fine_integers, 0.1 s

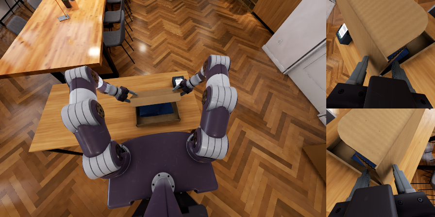R 507 -192 256, 9 61 -78, 55 62 55, 56. L 508 150 253, 8 -61 -79, -58 62 -54, 58. Base. Camera 7 -9 1004, 45 -7 -89, -14 -99 0
50740,-19151,25558,-8729,-27303,-9826,5646,50757,14960,25310,9053,-27130,9687,5764,0,0,0

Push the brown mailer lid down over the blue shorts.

49397,-19166,24058,-8462,-27737,-10194,5597,49492,14853,23907,8761,-27570,10209,5723,-11,0,0
